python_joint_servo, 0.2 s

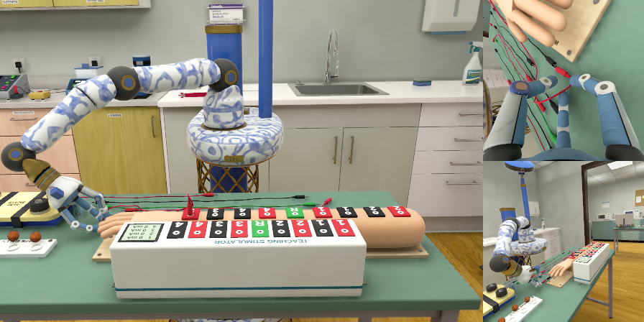R joints 53 82 9 41 23 92 38, 476 -301 833, 6 73 -68, -5 -68 -73, 24, tips 0 -20 147, 17 10 147, -17 10 146. Torso joints 582. Base. Camera 1327 74 1297, -94 -1 -34, -1 100 -2
arm.servo_j([0.932, 1.435, 0.152, 0.723, 0.395, 1.606, 0.665])
arm.gripper.move(0.024)
arm.move_thumb(0.000, -0.020, 0.147)
arm.move_index(0.017, 0.010, 0.147)
arm.move_middle(-0.017, 0.010, 0.146)
torso.move(0.582)
base.move(0.000, 0.000, 0.000)

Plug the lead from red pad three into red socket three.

arm.servo_j([0.925, 1.430, 0.153, 0.740, 0.393, 1.596, 0.660])
arm.move_index(0.018, 0.010, 0.147)
arm.move_middle(-0.018, 0.010, 0.147)
